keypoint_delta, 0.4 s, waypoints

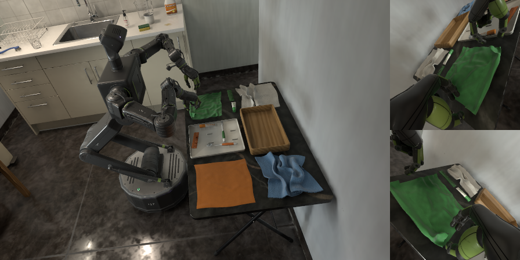R -157 955 1267, 0 100 0, 96 0 28, 30, tips 15 24 124, 24 69 125, 6 70 125, -10 40 66, -22 39 59. L -156 955 1484, -1 100 1, -85 -1 53, 30, tips 15 -24 124, 23 -70 125, 6 -69 125, -10 -40 66, -22 -39 59. Base. Camera 1029, -10 66 74, 99 15 0

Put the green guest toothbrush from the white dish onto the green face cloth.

R569470409502500507497500490t500500500i500500500m500500499r500500500l500500500 L583440503498501484501500514t500500500i500499500m500500500l500500500 B500500500
